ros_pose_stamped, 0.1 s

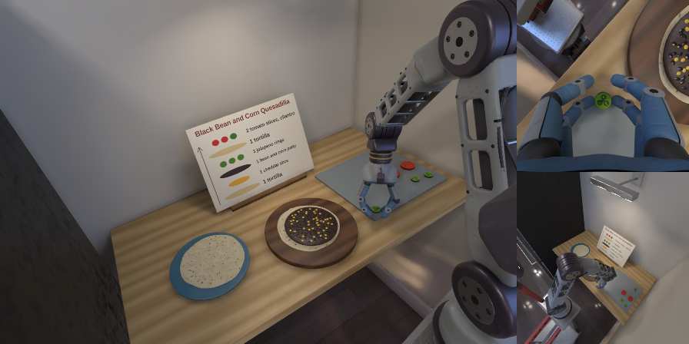R 641 -127 54, -21 27 -94, 79 62 0, 23, tips 18 -20 147, 18 19 146, -18 21 147, -18 -21 147. Camera 261 474 698, 71 -42 -57, -58 -80 -14
pose: {position: {x: 0.6409, y: -0.1270, z: 0.0535}, orientation: {x: -0.431, y: -0.886, z: -0.077, w: 0.155}}
gripper: {position: 0.0233}
thumb: {thumb_x: 0.0183, thumb_y: -0.0198, thumb_z: 0.1466}
index: {index_x: 0.0184, index_y: 0.0195, index_z: 0.1463}
middle: {middle_x: -0.0184, middle_y: 0.0210, middle_z: 0.1470}
ring: {ring_x: -0.0184, ring_y: -0.0207, ring_z: 0.1466}

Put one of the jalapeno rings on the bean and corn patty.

pose: {position: {x: 0.6409, y: -0.1271, z: 0.0642}, orientation: {x: -0.431, y: -0.886, z: -0.077, w: 0.156}}
gripper: {position: 0.0230}
thumb: {thumb_x: 0.0183, thumb_y: -0.0197, thumb_z: 0.1473}
index: {index_x: 0.0184, index_y: 0.0197, index_z: 0.1462}
middle: {middle_x: -0.0184, middle_y: 0.0185, middle_z: 0.1460}
ring: {ring_x: -0.0184, ring_y: -0.0193, ring_z: 0.1459}
